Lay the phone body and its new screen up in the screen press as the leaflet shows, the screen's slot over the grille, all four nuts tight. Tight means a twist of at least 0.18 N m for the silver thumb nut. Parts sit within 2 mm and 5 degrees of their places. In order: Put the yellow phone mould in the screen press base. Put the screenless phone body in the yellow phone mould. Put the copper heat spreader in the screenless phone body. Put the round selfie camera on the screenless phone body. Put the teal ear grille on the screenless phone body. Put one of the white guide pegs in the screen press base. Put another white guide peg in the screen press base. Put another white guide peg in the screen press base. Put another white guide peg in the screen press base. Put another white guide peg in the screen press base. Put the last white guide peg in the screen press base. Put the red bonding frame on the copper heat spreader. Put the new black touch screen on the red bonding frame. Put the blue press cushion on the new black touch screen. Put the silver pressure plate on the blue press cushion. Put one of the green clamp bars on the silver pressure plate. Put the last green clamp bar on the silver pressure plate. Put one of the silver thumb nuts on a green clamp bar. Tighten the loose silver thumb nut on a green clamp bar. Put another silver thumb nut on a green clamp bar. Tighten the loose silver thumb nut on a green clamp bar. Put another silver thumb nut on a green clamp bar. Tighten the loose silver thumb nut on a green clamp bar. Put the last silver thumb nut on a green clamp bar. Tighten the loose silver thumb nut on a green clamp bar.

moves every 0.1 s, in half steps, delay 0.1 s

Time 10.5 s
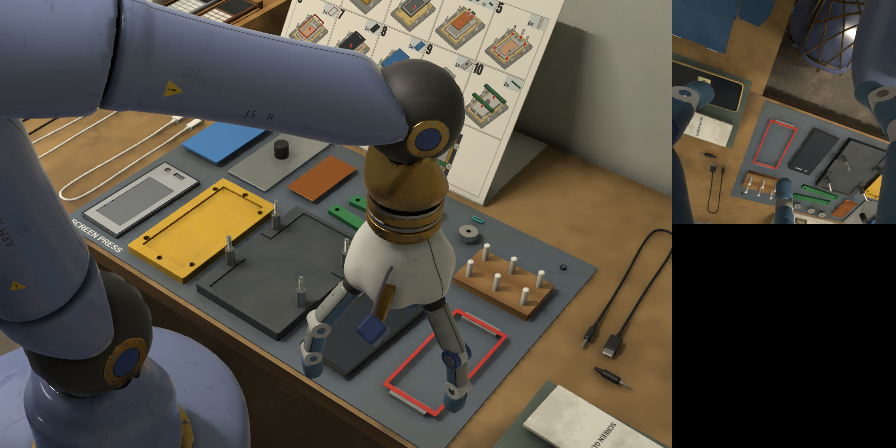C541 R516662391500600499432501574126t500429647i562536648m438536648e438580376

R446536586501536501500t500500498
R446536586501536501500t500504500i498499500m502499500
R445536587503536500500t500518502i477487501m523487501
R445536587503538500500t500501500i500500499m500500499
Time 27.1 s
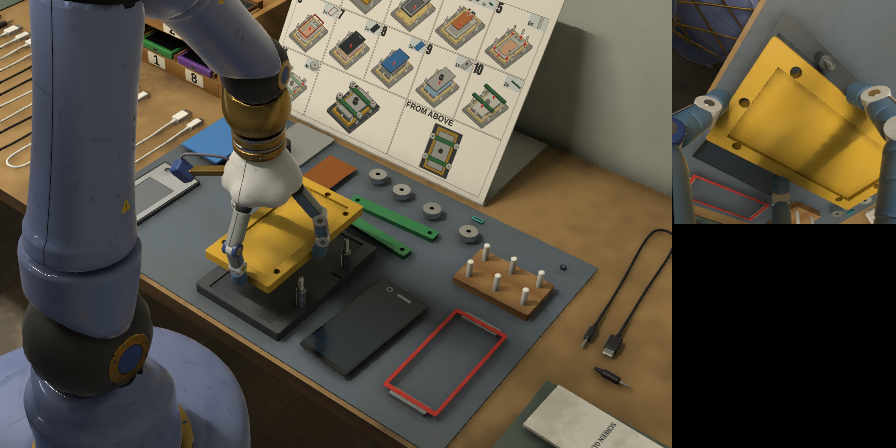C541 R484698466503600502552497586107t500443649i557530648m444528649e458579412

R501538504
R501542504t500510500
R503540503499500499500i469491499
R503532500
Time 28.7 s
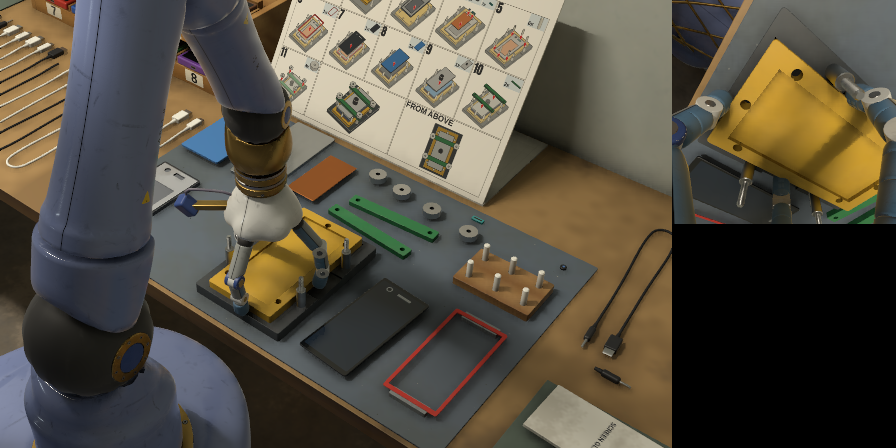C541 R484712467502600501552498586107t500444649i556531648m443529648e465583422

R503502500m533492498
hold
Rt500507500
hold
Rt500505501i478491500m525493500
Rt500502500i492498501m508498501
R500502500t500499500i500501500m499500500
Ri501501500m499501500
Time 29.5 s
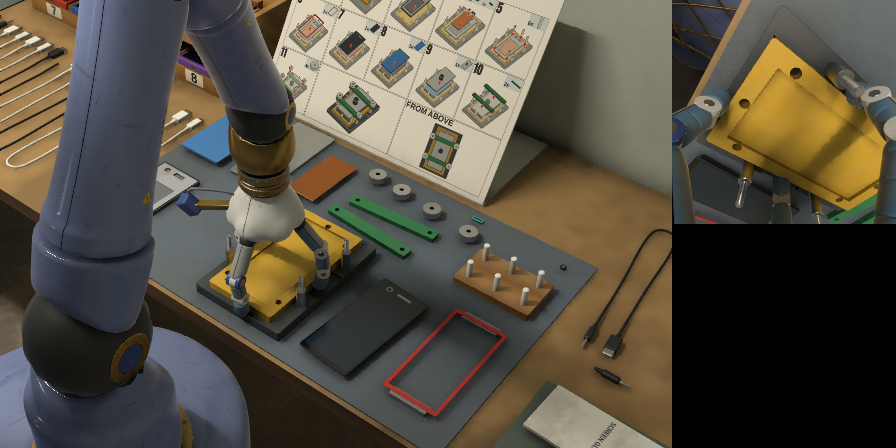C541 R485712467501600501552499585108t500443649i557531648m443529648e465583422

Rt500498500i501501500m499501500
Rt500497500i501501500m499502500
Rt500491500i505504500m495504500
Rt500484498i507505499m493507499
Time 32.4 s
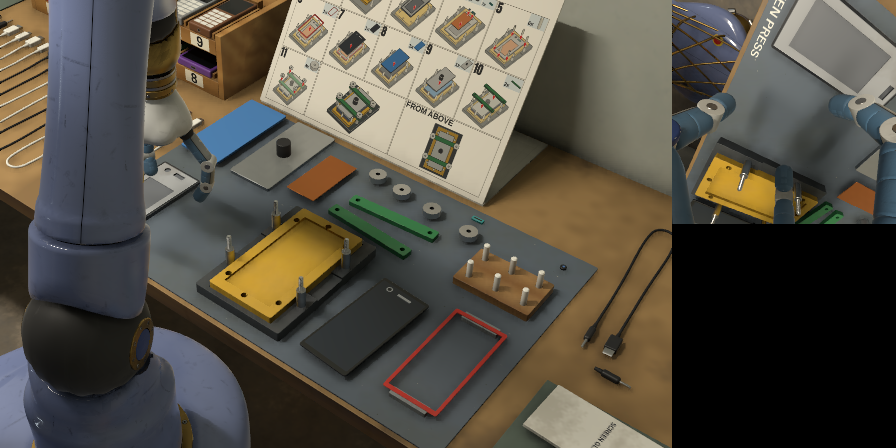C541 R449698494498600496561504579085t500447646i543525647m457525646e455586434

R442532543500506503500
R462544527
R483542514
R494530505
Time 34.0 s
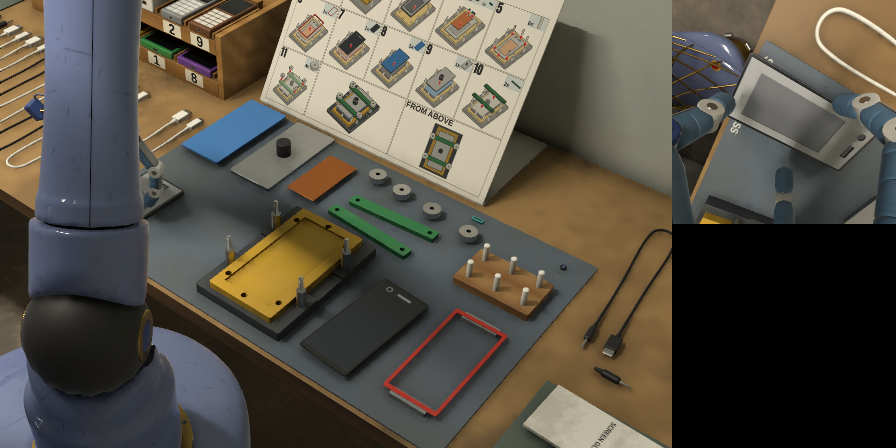C541 R430708503496600496564506577090t500447647i546526647m454527646e450593446

R497510497
hold
hold
hold
R497492494
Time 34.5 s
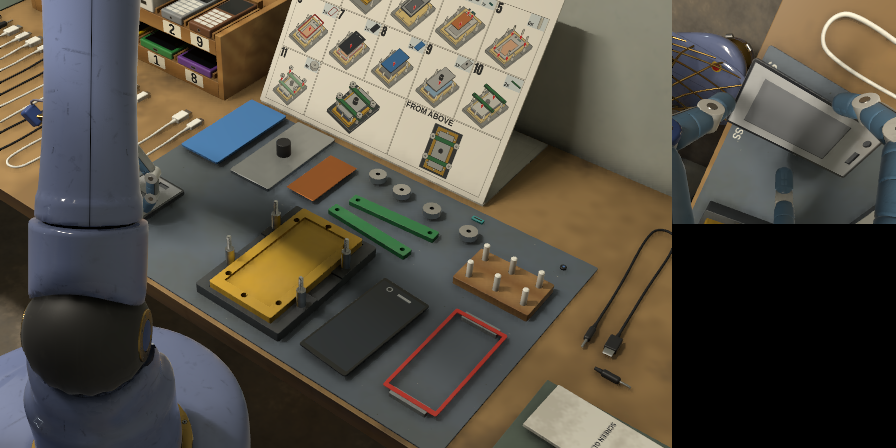C541 R429709502496600495564506577090t500447647i546526647m454527646e450593446

R493486490
R493496493
R497510497
hold
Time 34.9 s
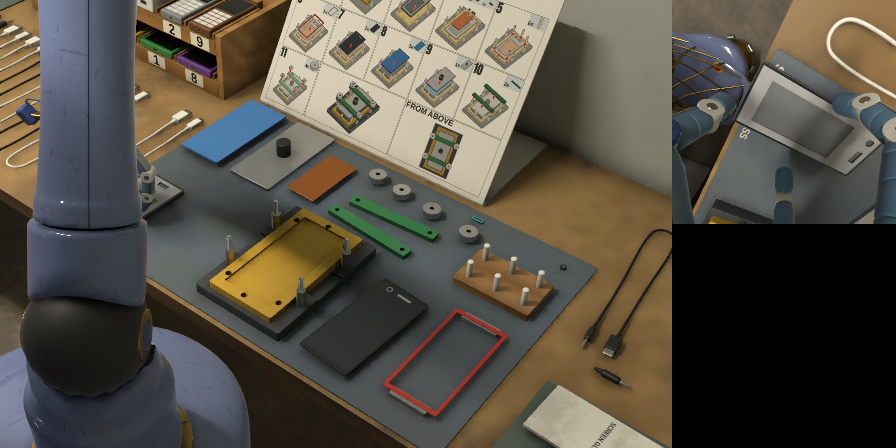C541 R428708501496600496564506577090t500447647i546526647m454527646e449592445

hold
hold
R500512500
R500522500
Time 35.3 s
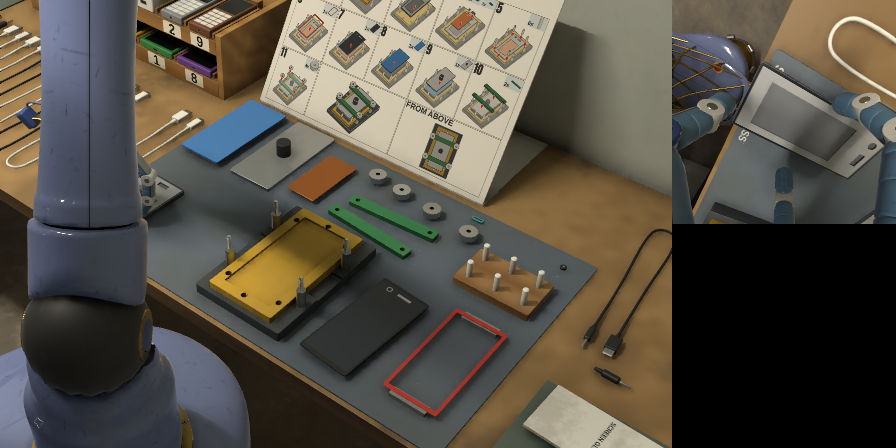C541 R428709501496600495564506577090t500447647i546526647m454527646e449593445

R500524500
R499518499
R499512499
hold
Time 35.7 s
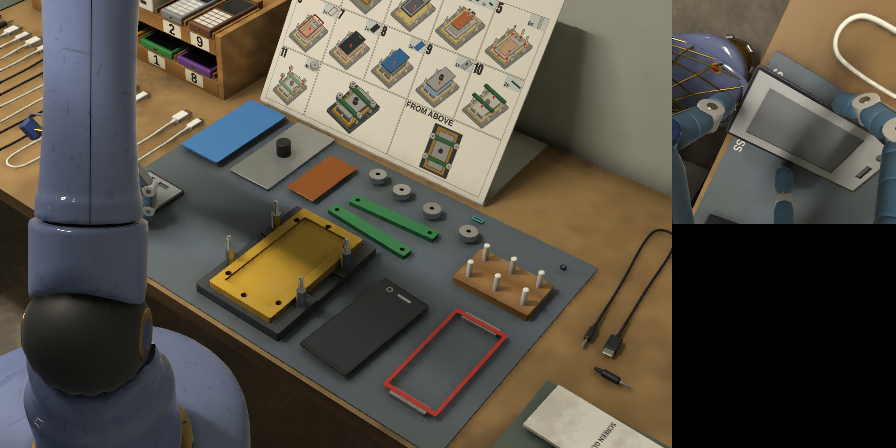C541 R428714501496600495564506577090t500447647i546526647m454527646e449595448

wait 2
Rt500506500i495497500m505497500
R501500501t500511500i490494500m510494500
R503500503t500512500i490494500m511494500
Rt500501500i499499500m501499500
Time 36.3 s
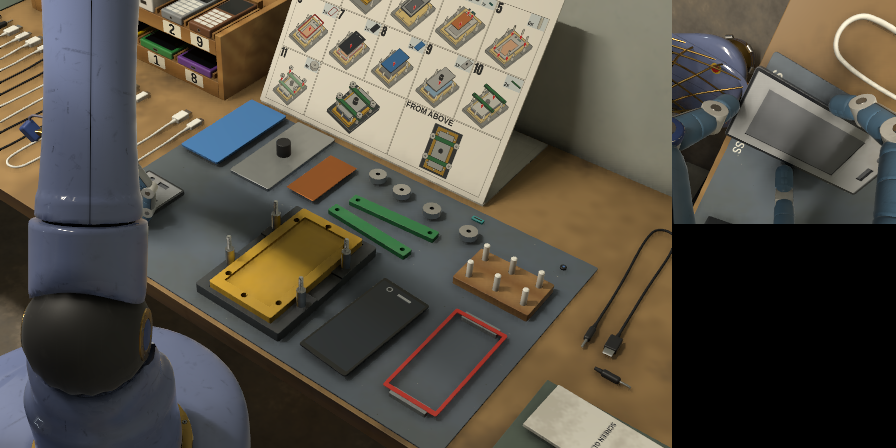C541 R428714501496600495564506577080t500453647i541524647m459524646e449595448

R501500501t500504499i493497499m507496499
R501500501t500508498i487494498m512494498
R503500503t500512497i483491496m517491496
hold
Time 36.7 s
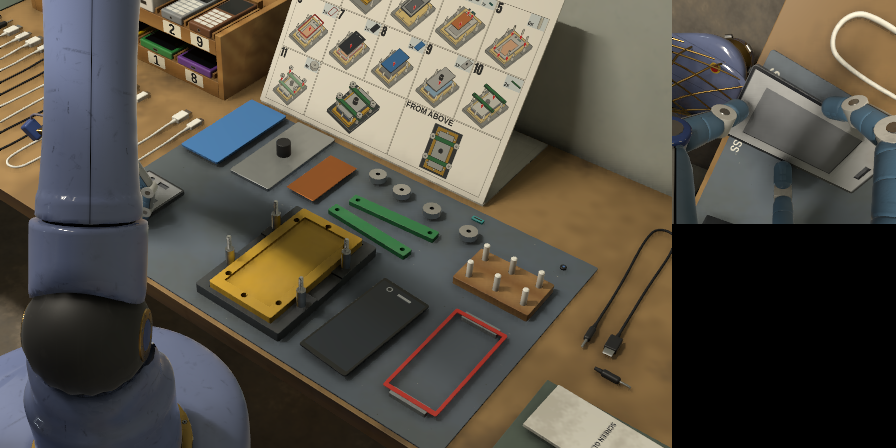C541 R428714502497600495564506577069t500461646i539521647m461521646e449595448

R501500501t500504499
Rm517495497
R501500501m517496497
R501498501
R501494501
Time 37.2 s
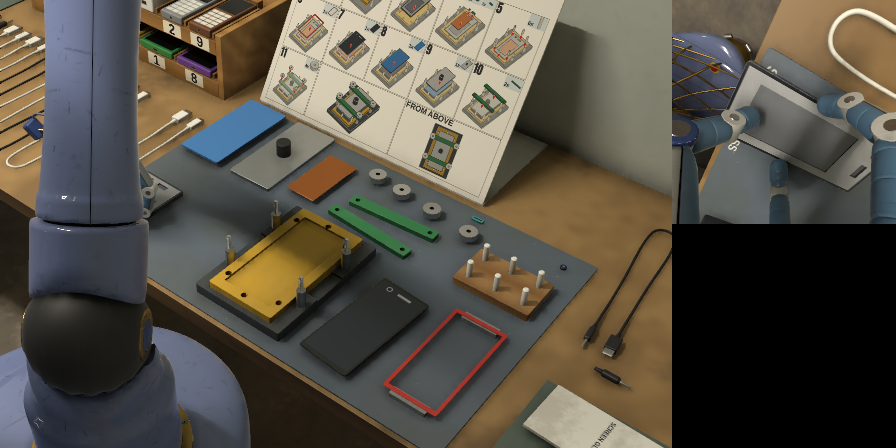C541 R429714502497600495564506577061t500469644i539516646m461516646e449595449

R501490501
R500486500
R500480500
R500464500
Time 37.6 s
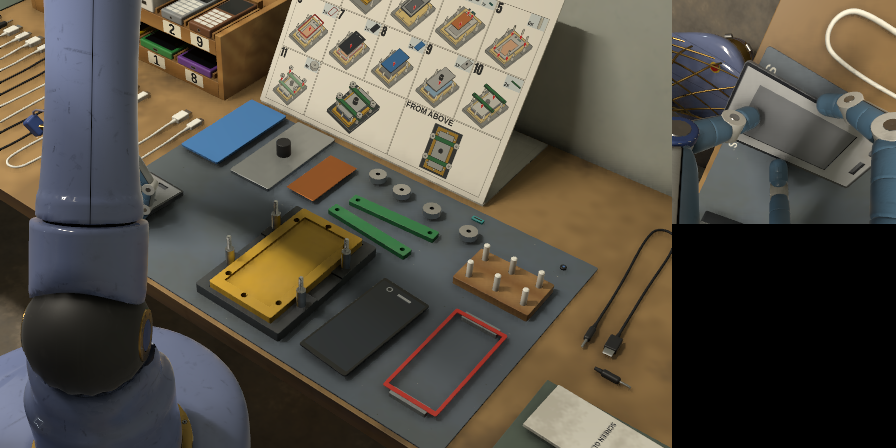C541 R429713502496600495564506577061t500469644i539516646m461516646e449595448

R503448497
R517438489500500497500
R536440480
R561456468501500499500
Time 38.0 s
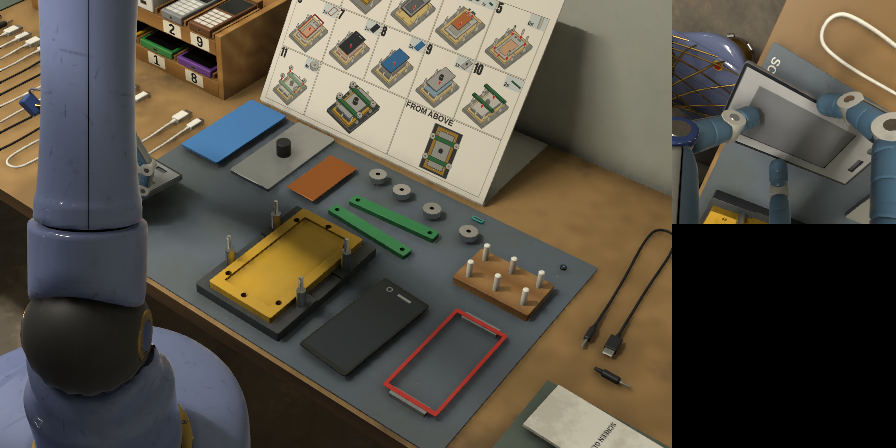C541 R430703501497600496564505577061t500469644i539516646m461516646e450591442

R579472459503500497500
R589482452503500497500
R592484449503500497500
R595486449502498496500
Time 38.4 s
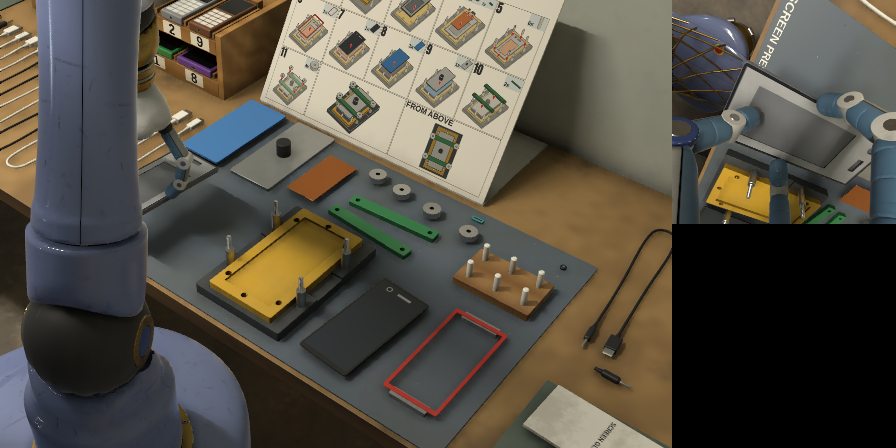C541 R445696493498600498564503577061t500469644i539516646m461516646e454584430

R595486449502498496500
R592486449
R592486449502500496500
R589490452502500496500
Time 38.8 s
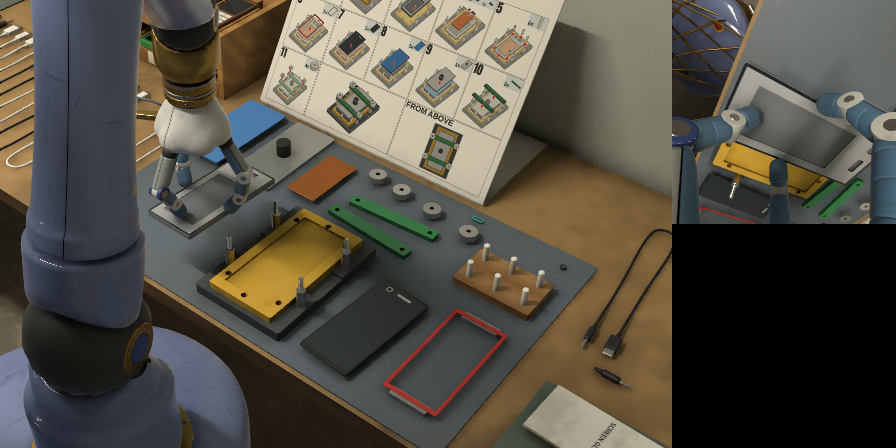C541 R465693482499600500563501577061t500469644i539516646m461516646e456580419

R584496455502500496500
R569516463502500496500
R552538473
R530554485
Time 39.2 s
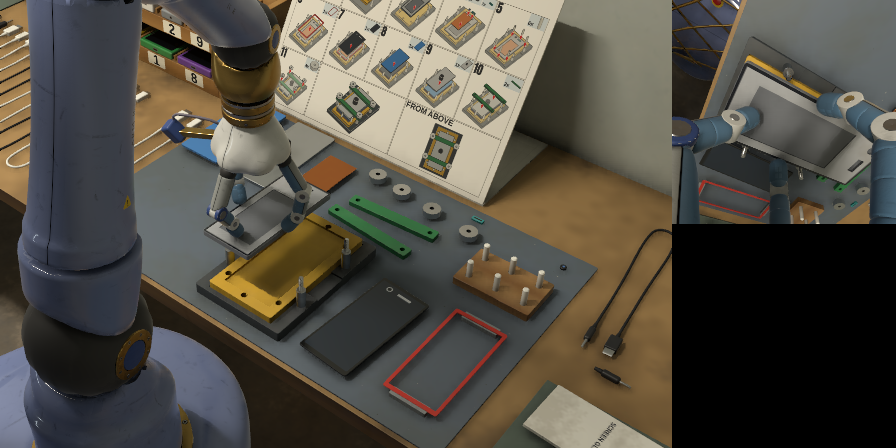C541 R481692474501600501563498577061t500469644i539516646m461516646e457579413

R513556493
R503544497
R500530500
R500514500
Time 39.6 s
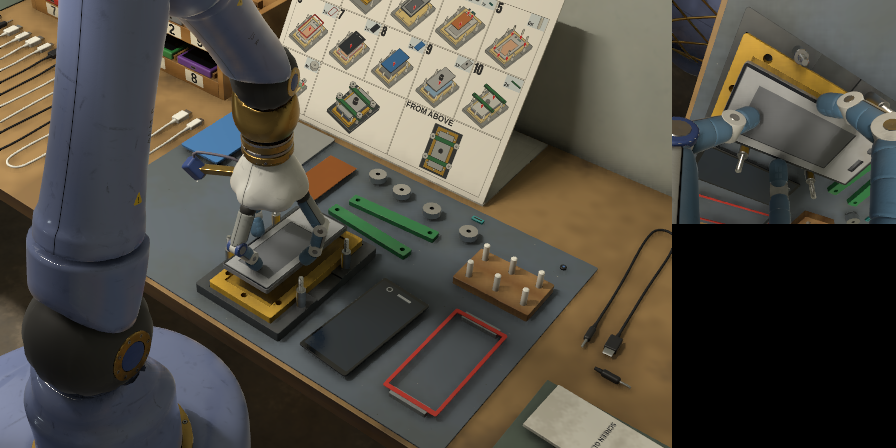C541 R486704471502600501563498577061t500469644i539516646m461516646e462582420

R499504499
hold
hold
R501504501502498496500
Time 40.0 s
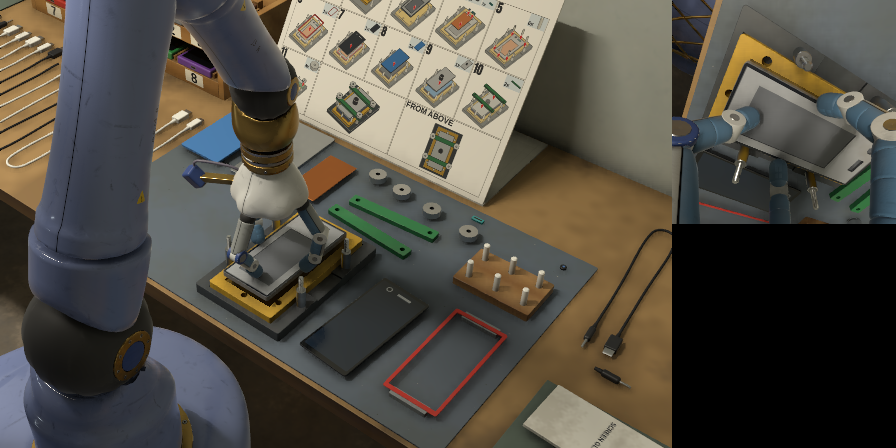C541 R486706471502600501563498577061t500469644i539516646m461516646e463582421

R503508503502498493500
R503508503
R503506500
R500504500
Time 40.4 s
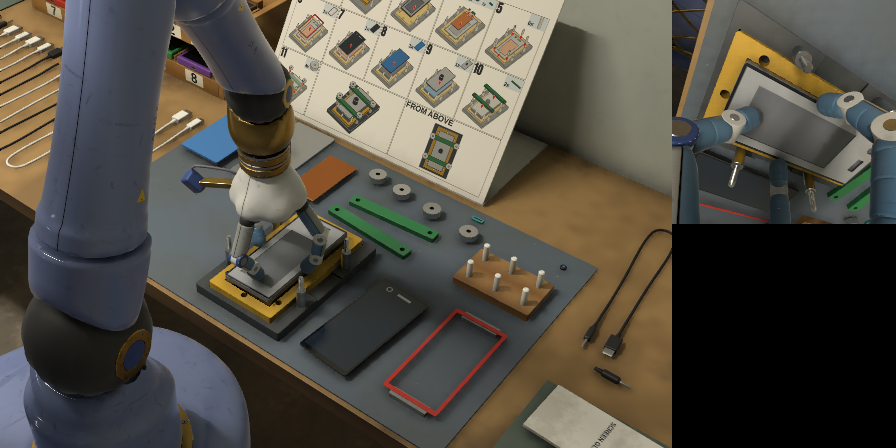C541 R486708471505600502562496578061t500469644i539516646m461516646e463582422

R496502498
R493500498
R493498498
R496500498
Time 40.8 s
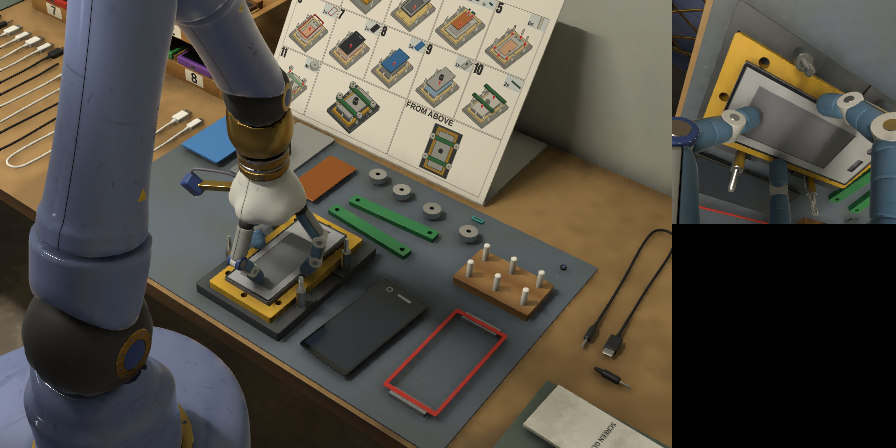C541 R486709471505600502563495578061t500469644i539516646m461516647e463583422

R499502499500500503500
R500504500501500504500
R503502500501500504500
R503500500497500506500
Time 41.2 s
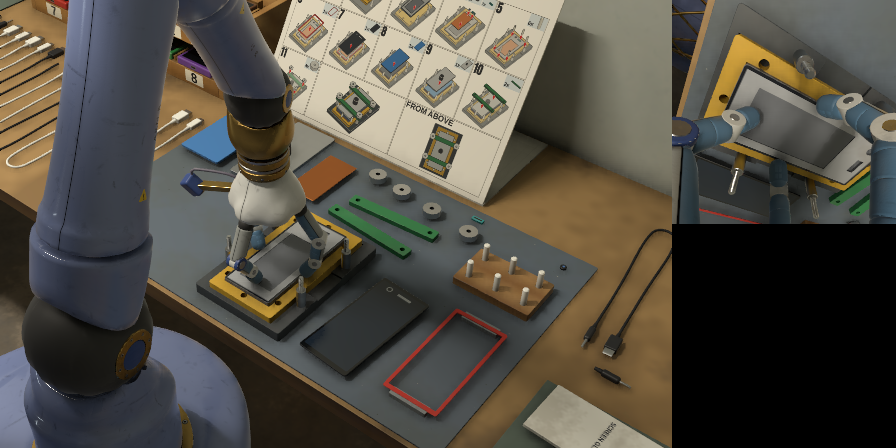C541 R486709471504600502563496578061t500469644i538516646m460516647e463583423

R501498501493500507500
hold
hold
hold
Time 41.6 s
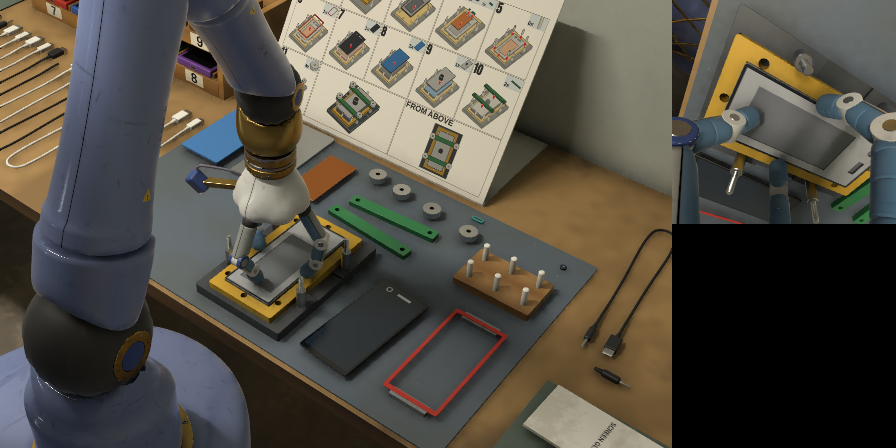C541 R486709471500600499563501578061t500469644i538516646m460516647e465584424

Rt500498501i487496497m514496497
Rt500490502i496501499m506501499
Rt500482503i505507501m496506500
Rt500481502i509509501m493508500
Ri509510500m492509499
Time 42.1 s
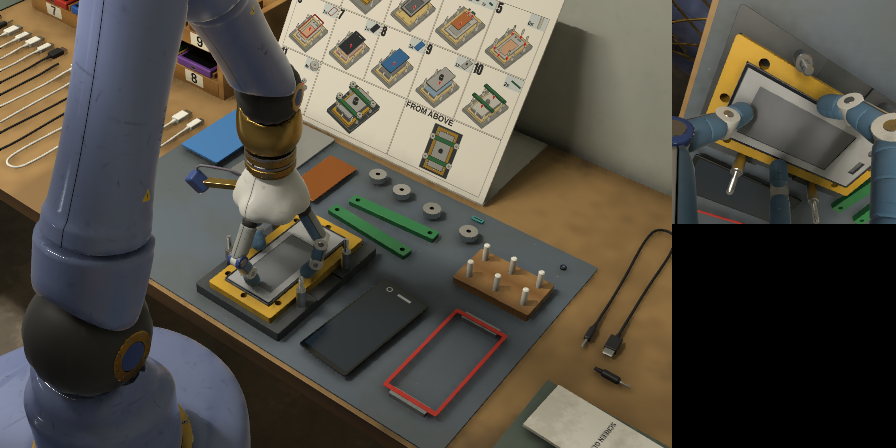C541 R486709471500600499563501578069t500459646i538518646m460518647e465584424

Ri504505500m496506500
hold
hold
R501494499
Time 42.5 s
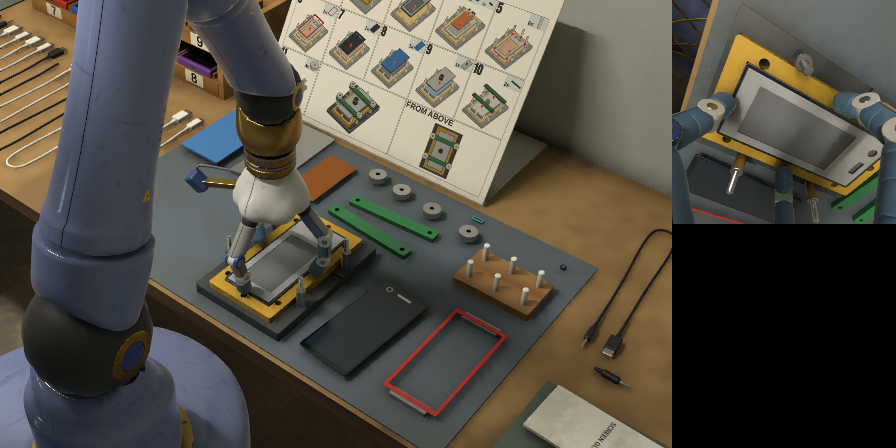C541 R486709471500600499563501578091t500447647i546526647m454527647e465583424

R501482499
R500474500
R500474500
R500482500
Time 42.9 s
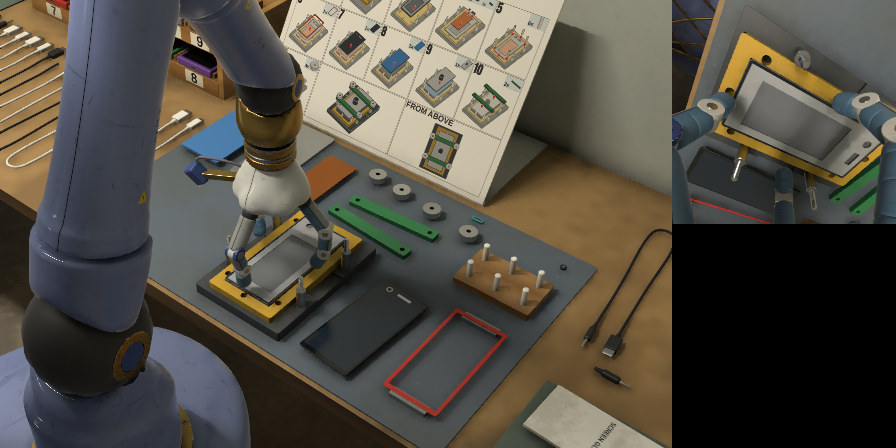C541 R486705471500600499563500578091t500447647i546526647m454527647e464582422

hold
R500498500
hold
hold
R501484501t500505500i496498500m505497500
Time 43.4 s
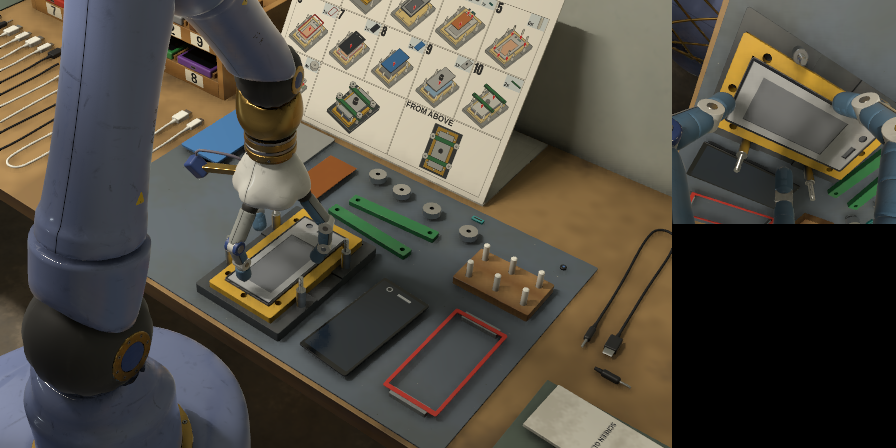C541 R486703471500600499563501578091t500447647i546526647m454527647e463582420

R501468507t500511500i491495500m510495500
R505456526t500511500i490494500m510494500
R511456547t500503499i496498499m504497499
R519472576t500515497i481489495m519489495
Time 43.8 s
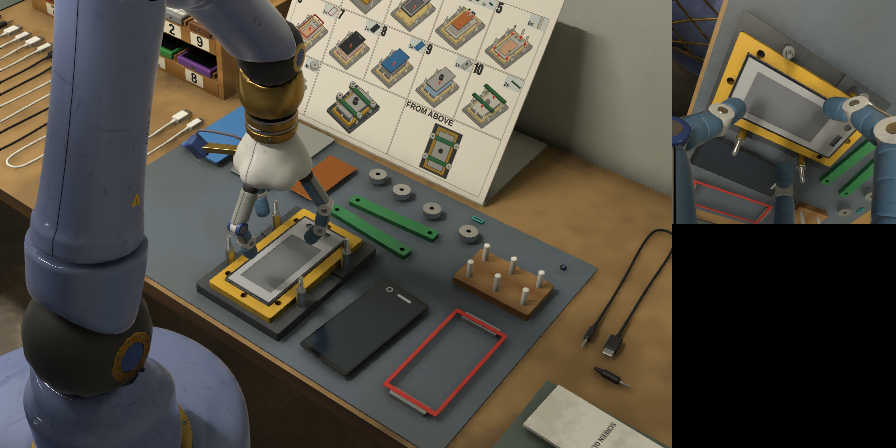C541 R487697474500600499563500578071t500457647i538522647m462522647e461581418

R524488598500502500500t500504500i497498500m503498500
R526498610t500514497i484491496m516491496
R525498611t500496501i506503502m494504502
R525498608e536546571
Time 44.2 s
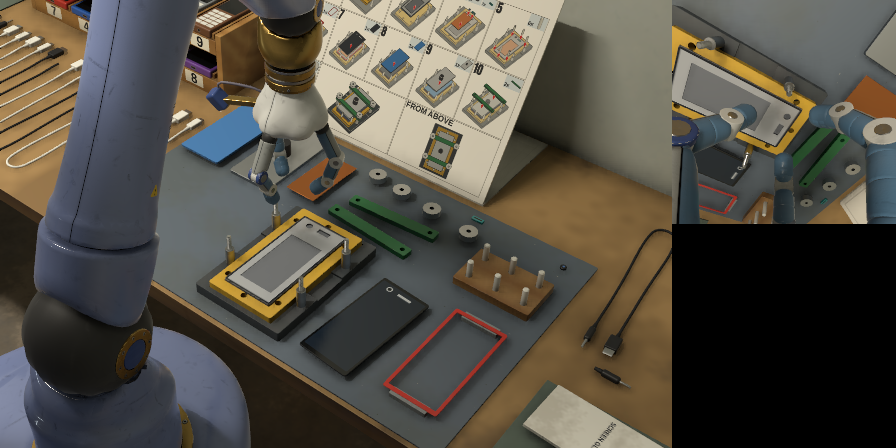C541 R491694492500600498563501577050t500466645i528516645m472516645e467586429

R525504608504502499500m491505502
R524522596
R519540576i501501500
R511554547
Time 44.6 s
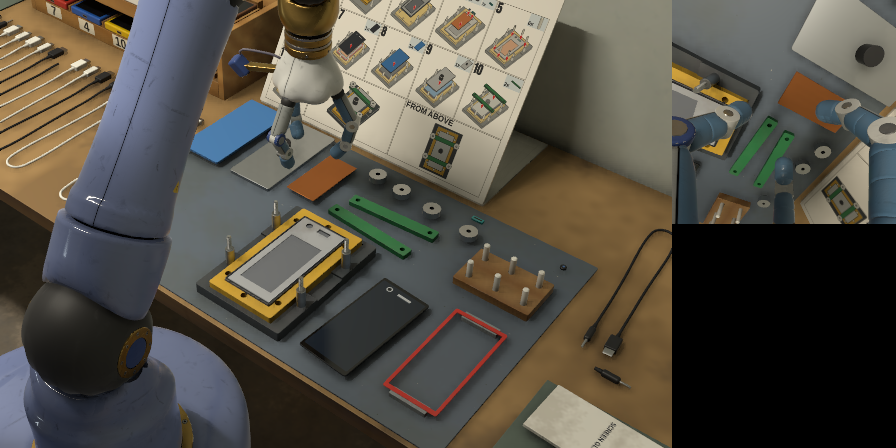C541 R497697515500600499564501577062t500461646i534519647m466519646e473597445

R505562523
R501552507
R500536500
R500516500
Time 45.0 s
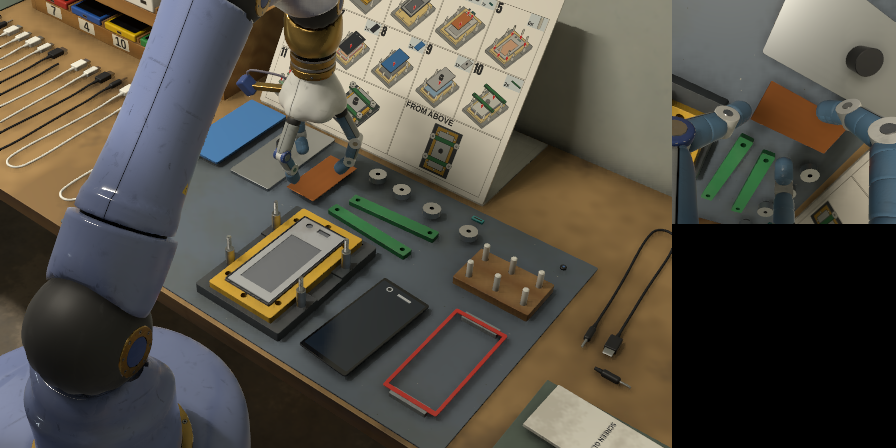C541 R498708520501600499564500577062t500461646i534519647m466519646e476605452

hold
hold
hold
R500512497
R501522499
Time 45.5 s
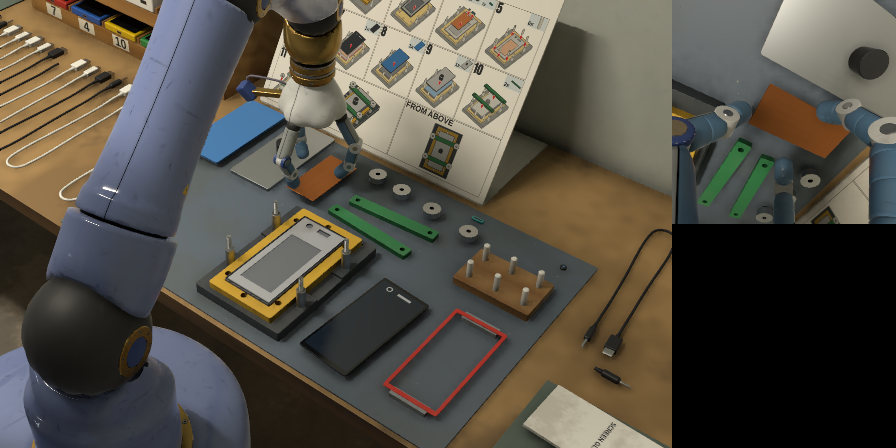C541 R498709520501600500564500577062t500461646i534519647m466519646e476605453

R500524500
R500520500
hold
R500504500
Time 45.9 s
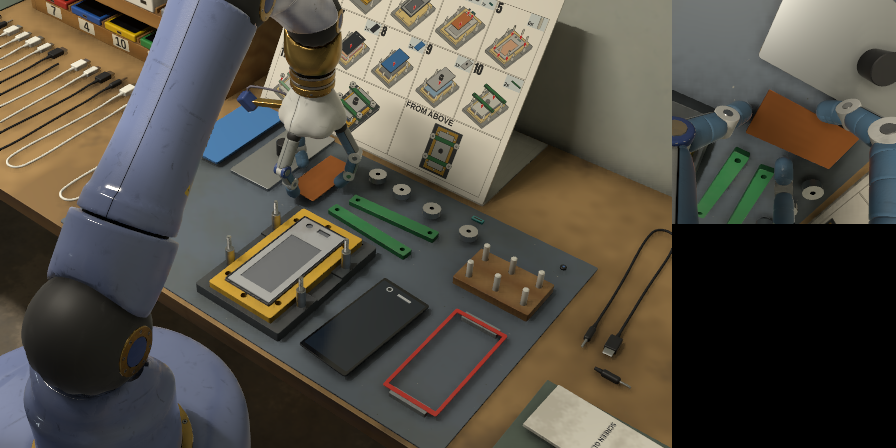C541 R498714520501600500564500577062t500461646i534519647m466519646e477607454

R500500500
hold
Rt500502500i497499500m502499500
Rt500508500i493496500m507496500
Rt500512500i489494500m510494500
Rt500512500i489494500m510494500
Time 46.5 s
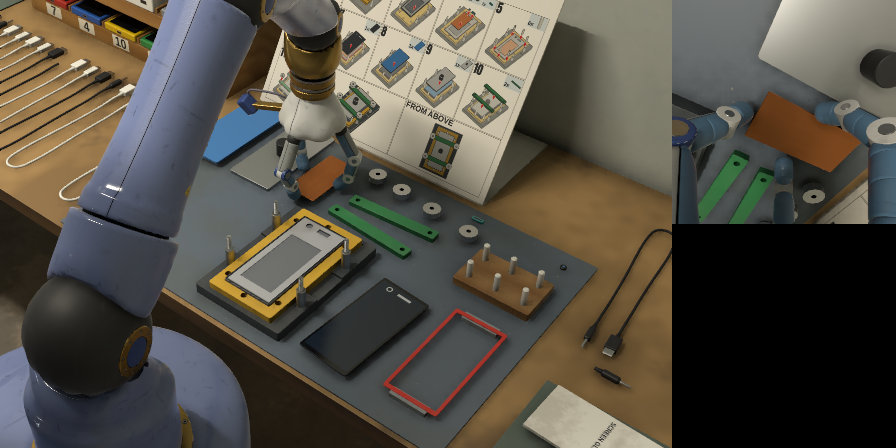C541 R498714520501600500564500577060t500462646i532519647m467519646e477607454

Rt500501500i497498499m502499500
Rt500502499i493496498m507497498
Ri493496497
hold
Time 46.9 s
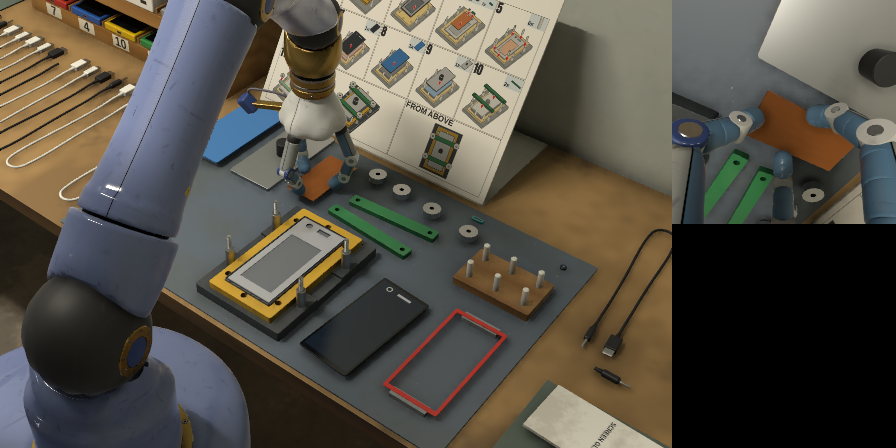C541 R498714520501600500564499577043t500472646i526514647m473515647e477607454

hold
R500496500i493497498
R500490500
R500478500
R499466499
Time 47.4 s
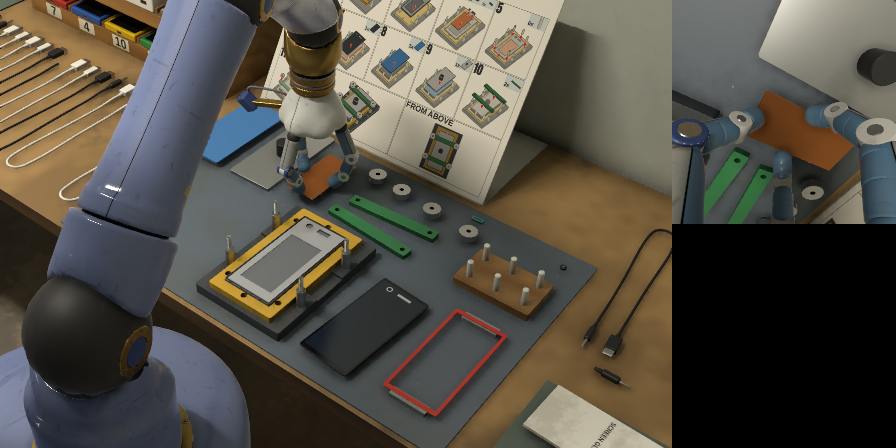C541 R498713520501600500564499577043t500473646i526514647m473514647e477607454

R499444496
R498428489
R491434464
R485450440
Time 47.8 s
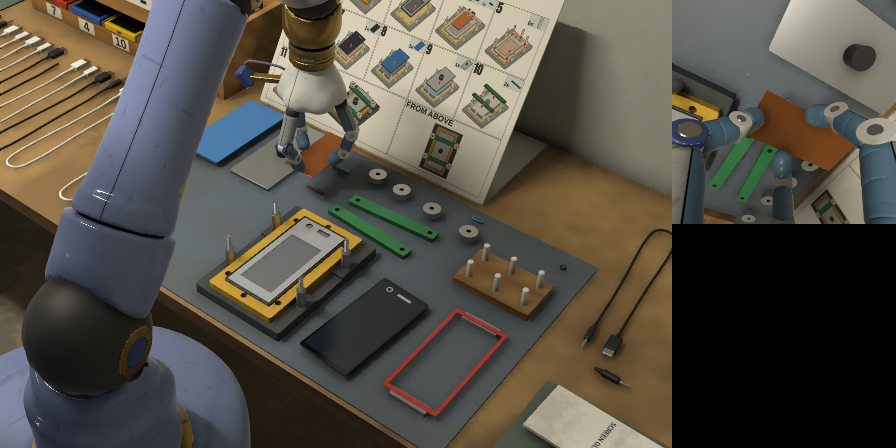C541 R498702519501600500564499577043t500473646i526514647m473514647e475602450

R479468416
R475482400
R474488393499498501500
R474490393
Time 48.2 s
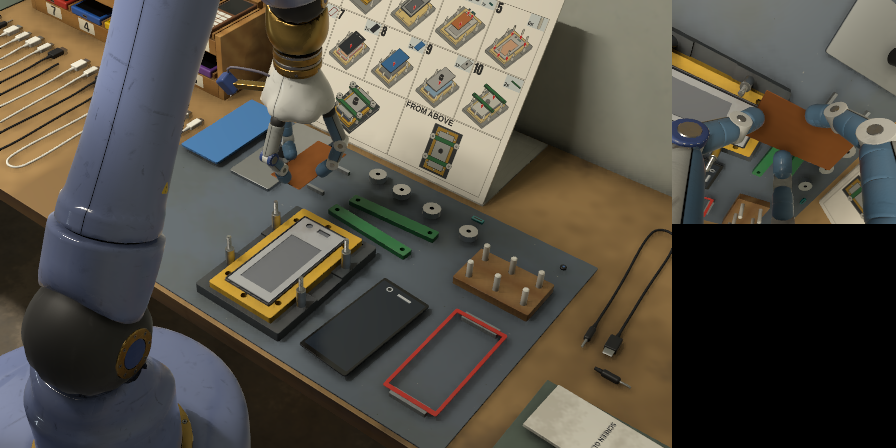C541 R493695500501600501564499577042t500473646i526514647m473514647e470590436

R474490393
R474492393497498500500
R478508406
R483528426
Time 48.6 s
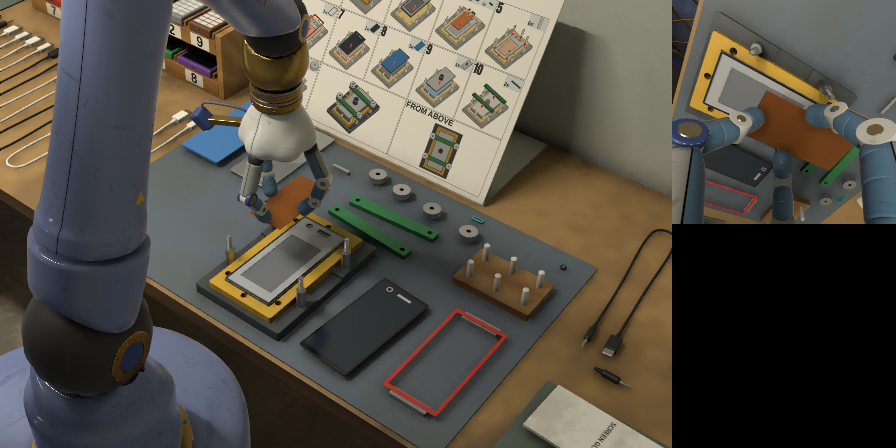C541 R487693478501600501563498578042t500473646i526514647m473514647e462581420

R489548453
R494556473
R498550489
R500532497
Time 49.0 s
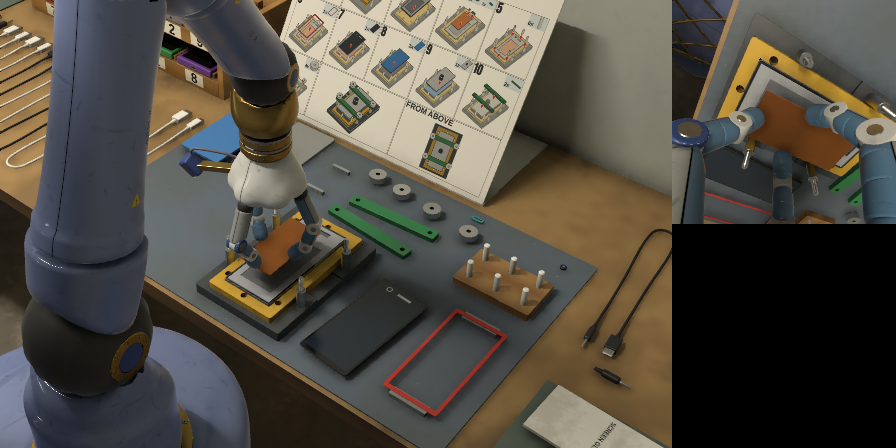C541 R485703469500600500563500578042t500473646i526514647m473514647e461581417

R499516499
hold
hold
hold
R500504500496500501500
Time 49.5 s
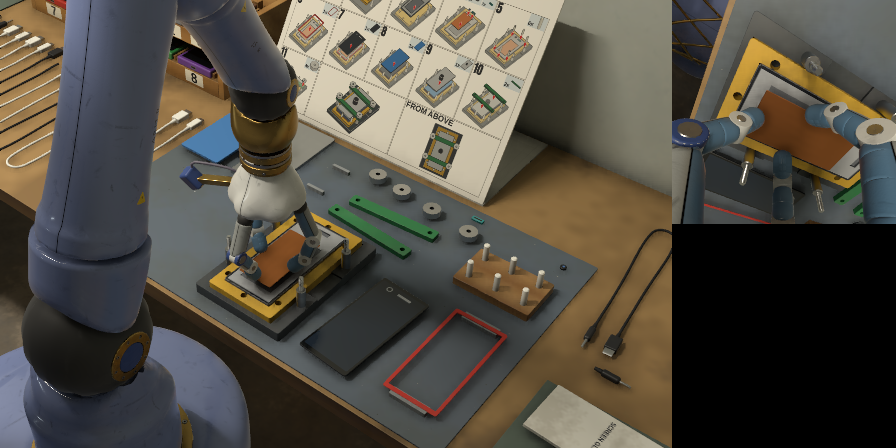C541 R485706469500600500563500578042t500473646i526514647m473514647e463582420

R500510500490502501500
R501512501490502501500
R499508501496500501500
R500504503
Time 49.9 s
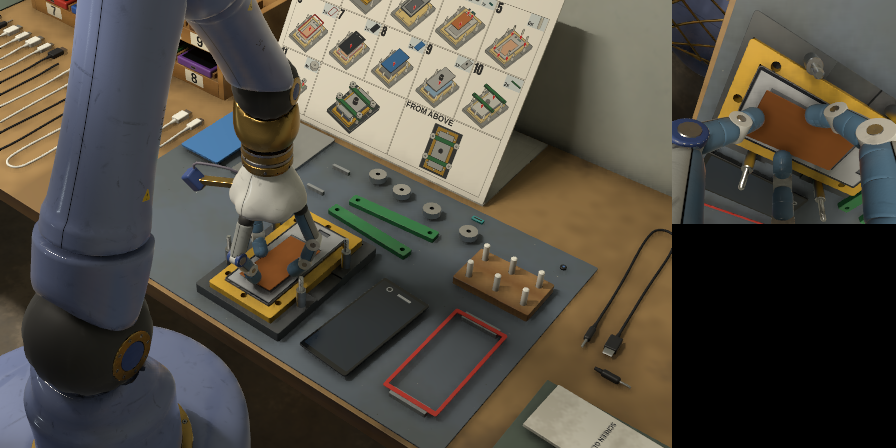C541 R485708469500600495563505577042t500473646i526514647m473514647e465583423

R500502503
R503500506503500500500
R505500506504500502500
hold
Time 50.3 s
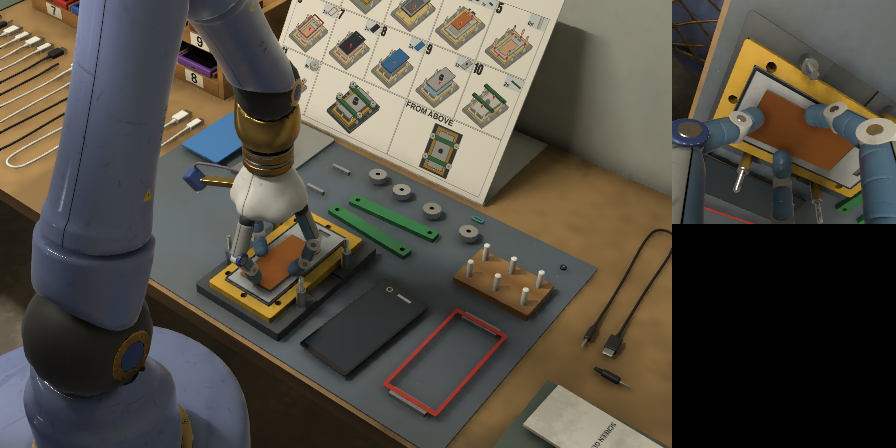C541 R485708470499600496563503577042t500472646i526513647m473514647e465583424

R503500500501500501500
hold
R500500500
hold
